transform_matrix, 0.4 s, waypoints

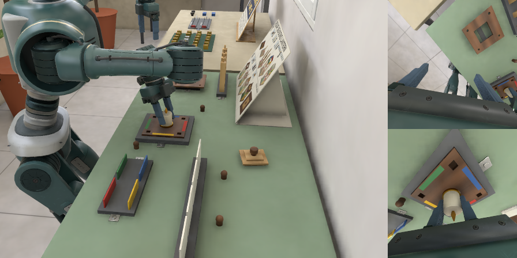R 338 -76 47, 22 -26 -94, 76 65 0, 37. L 342 336 216, 0 0 -100, 33 -94 0, 110. Base. Camera 175 -1115 621, 21 84 -51, 97 -23 1
right matrix: -0.612 0.759 0.222 0.338 0.715 0.651 -0.256 -0.076 -0.339 0.002 -0.941 0.047; gripper: 0.037
left matrix: 0.942 0.335 -0.003 0.342 0.335 -0.942 -0.002 0.336 -0.004 0.001 -1.000 0.216; gripper: 0.110
base: 0.000 0.000 0.000

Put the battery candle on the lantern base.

right matrix: -0.614 0.759 0.215 0.338 0.716 0.651 -0.252 -0.076 -0.331 -0.001 -0.944 0.045; gripper: 0.052
left matrix: 0.942 0.335 -0.004 0.342 0.335 -0.942 -0.002 0.336 -0.004 0.001 -1.000 0.216
